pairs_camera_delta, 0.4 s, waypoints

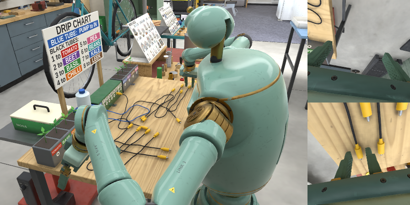R 223 -110 1549, 9 76 65, -92 -18 35, 30. L -231 196 731, -39 73 57, -31 48 -82, 110. Base. Camera 692, -2 -87 -49

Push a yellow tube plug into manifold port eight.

R: position x=+0 y=+7 z=+4 rotation rx=+0.1 ry=-0.1 rz=+0.1 grip=-30 | L: position x=+0 y=+0 z=+0 rotation rx=-0.1 ry=-0.2 rz=-0.3 | base forward=+0 left=+0 turn_left=+0.0
